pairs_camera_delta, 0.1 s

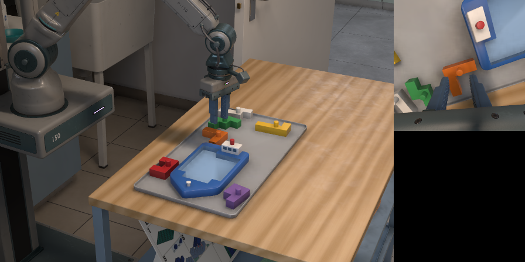R 61 -40 1797, 0 89 46, -69 33 -64, 32. Base. Camera 885, 0 -89 -46

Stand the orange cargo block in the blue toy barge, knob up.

position x=-2 y=+13 z=+7 rotation rx=+0.0 ry=+0.1 rz=-0.2 | base forward=+0 left=+0 turn_left=+0.0
